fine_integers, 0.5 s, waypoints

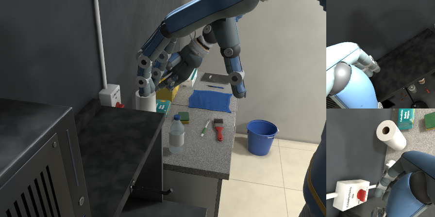R 831 -174 434, 64 66 -39, 20 -64 -74, 29, tips 27 47 198, 42 101 200, 11 102 199, -19 65 107. L 580 381 703, 0 0 -100, -100 0 0, 154, tips 26 17 196, 37 -167 198, 7 -168 200, -22 -169 194. Camera 499 954 970, 22 -84 -49, -97 -25 0
83108,-17421,43445,-20865,1420,-8873,2880,2687,4713,19824,4179,10126,19978,1116,10240,19926,-1857,6458,10677,57963,38139,70335,22197,-22194,18,15360,2638,1728,19638,3706,-16705,19850,697,-16766,19956,-2208,-16860,19365

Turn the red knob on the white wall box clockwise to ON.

83963,-15966,35428,-17080,7997,-9787,2836,2672,4772,19824,4178,10141,19994,1114,10248,19875,-1835,6462,10724,57993,38135,70322,22213,-22199,3,15360,2638,1728,19638,3706,-16705,19850,697,-16766,19956,-2208,-16860,19365
